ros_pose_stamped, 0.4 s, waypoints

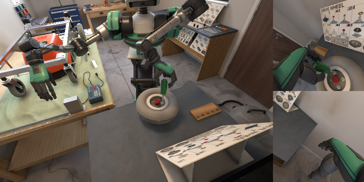R 584 -436 281, 0 0 -100, 89 46 0, 95, tips 15 -8 124, 21 102 126, 4 102 125, -12 103 122, -27 100 104. L 512 120 257, 1 -1 -100, -8 -100 1, 39, tips 15 -20 124, 23 -74 125, 6 -74 126, -10 -40 66, -21 -39 59. Base. Camera 1016 50 690, -72 -11 -69, -8 99 -7
right_pose: {position: {x: 0.5836, y: -0.4363, z: 0.2810}, orientation: {x: 0.519, y: 0.855, z: 0.002, w: 0.000}}
right_gripper: {position: 0.0952}
right_thumb: {thumb_x: 0.0151, thumb_y: -0.0084, thumb_z: 0.1239}
right_index: {index_x: 0.0208, index_y: 0.1018, index_z: 0.1255}
right_middle: {middle_x: 0.0041, middle_y: 0.1018, middle_z: 0.1252}
right_ring: {ring_x: -0.0123, ring_y: 0.1027, ring_z: 0.1216}
right_little: {little_x: -0.0274, little_y: 0.1005, little_z: 0.1044}
left_pose: {position: {x: 0.5123, y: 0.1200, z: 0.2572}, orientation: {x: 0.999, y: -0.040, z: 0.006, w: 0.003}}
left_gripper: {position: 0.0389}
left_thumb: {thumb_x: 0.0152, thumb_y: -0.0199, thumb_z: 0.1245}
left_index: {index_x: 0.0233, index_y: -0.0737, index_z: 0.1254}
left_middle: {middle_x: 0.0060, middle_y: -0.0739, middle_z: 0.1256}
left_ring: {ring_x: -0.0098, ring_y: -0.0402, ring_z: 0.0660}
left_little: {little_x: -0.0210, little_y: -0.0392, little_z: 0.0594}
base: {forward: 0.0000, left: 0.0000, turn_left: 0.000}

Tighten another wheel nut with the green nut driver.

right_pose: {position: {x: 0.5837, y: -0.4359, z: 0.2811}, orientation: {x: 0.519, y: 0.855, z: 0.002, w: 0.000}}
right_gripper: {position: 0.0954}
right_thumb: {thumb_x: 0.0148, thumb_y: -0.0094, thumb_z: 0.1242}
right_index: {index_x: 0.0209, index_y: 0.1024, index_z: 0.1249}
right_middle: {middle_x: 0.0041, middle_y: 0.1016, middle_z: 0.1252}
right_little: {little_x: -0.0278, little_y: 0.1019, little_z: 0.1036}
left_pose: {position: {x: 0.5114, y: 0.1201, z: 0.2572}, orientation: {x: 1.000, y: 0.030, z: 0.004, w: 0.005}}
left_gripper: {position: 0.0390}
left_thumb: {thumb_x: 0.0144, thumb_y: -0.0205, thumb_z: 0.1245}
left_index: {index_x: 0.0233, index_y: -0.0736, index_z: 0.1254}
left_middle: {middle_x: 0.0060, middle_y: -0.0740, middle_z: 0.1256}
left_ring: {ring_x: -0.0099, ring_y: -0.0403, ring_z: 0.0659}
left_little: {little_x: -0.0214, little_y: -0.0392, little_z: 0.0587}
